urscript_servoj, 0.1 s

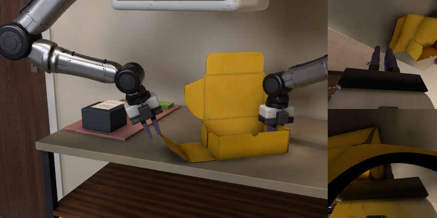R joints 49 24 -98 86 51 -66 27, 415 -86 27, 1 0 -100, 73 -69 0, 9. L joints -28 49 -49 132 -3 -57 110, 125 184 80, 26 -25 -93, 64 -67 36, 15. Torso joints 567. Base. Camera -752 -427 451, 80 53 -27, 55 -84 0
servoj([0.8636, 0.4149, -1.7154, 1.5002, 0.8949, -1.1463, 0.4741]) # right
rq_move(229) # right
servoj([-0.4888, 0.8585, -0.8479, 2.2990, -0.0513, -0.9977, 1.9255]) # left
rq_move(214) # left
set_torso([0.567])
set_base([0.000, 0.000, 0.0000])

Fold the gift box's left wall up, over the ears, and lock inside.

servoj([0.8543, 0.4170, -1.7220, 1.4902, 0.8893, -1.1338, 0.4665]) # right
rq_move(231) # right
servoj([-0.5199, 0.8637, -0.8300, 2.2913, -0.0682, -0.9655, 1.9639]) # left
set_base([0.000, 0.000, -0.0003])
